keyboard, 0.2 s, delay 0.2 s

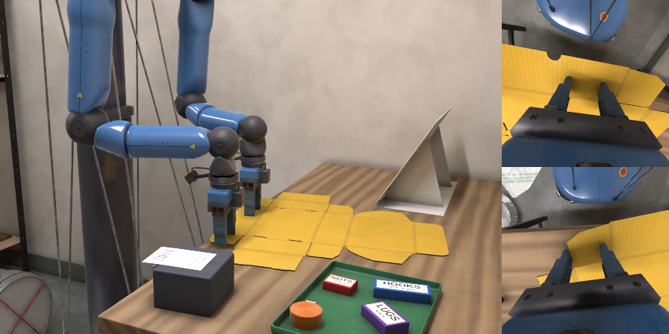R -56 435 1154, 2 100 6, 28 -6 96, 53. L 10 439 1375, 1 100 0, 27 0 96, 50. Base. Camera 454, 0 23 97, 100 -1 0

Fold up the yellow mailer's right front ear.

R> d1 r8 w3 x3
